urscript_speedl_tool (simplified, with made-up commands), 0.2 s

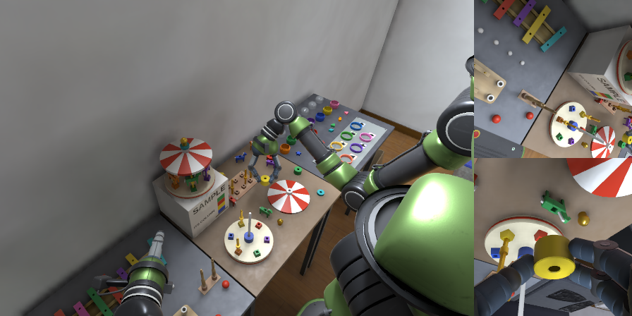R 97 778 701, 2 88 -47, 100 0 5, 23, tips 0 -21 145, 12 21 146, -12 19 147. L -175 597 276, -20 81 55, 16 -52 84, 126, tips 0 75 145, 12 -74 147, -12 -74 147. Base. Camera 934, 0 70 72, 100 0 0

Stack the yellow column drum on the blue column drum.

right: speedl(in_tool([-0.238, -0.114, 0.033, -0.21, 0.00, -0.37]), a=5)
right: rq_move(237)
right: set_thumb([0.000, 0.000, 0.000])
right: set_index([0.000, 0.000, 0.000])
right: set_middle([0.000, 0.000, 0.000])
left: speedl(in_tool([0.000, -0.002, -0.001, 0.00, 0.00, 0.00]), a=5)
left: rq_move(0)
left: set_thumb([0.000, 0.000, 0.000])
left: set_index([0.000, 0.000, 0.000])
left: set_middle([0.000, 0.000, 0.000])
set_base([0.000, 0.000, 0.00])
